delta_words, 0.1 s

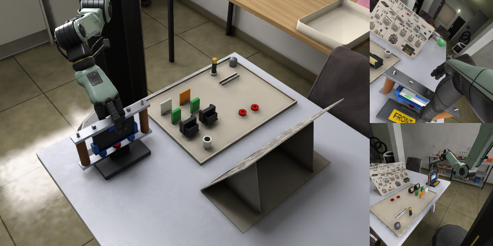R -223 823 841, 5 100 -4, 59 -6 -81, 114, tips 20 -11 148, 29 122 150, 8 123 150, -13 49 79. Base. Camera 1778, 0 71 70, 100 -1 0

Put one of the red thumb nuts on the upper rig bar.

R right 0 open 1t499498500i501502500m500503500r500499500 B500500500
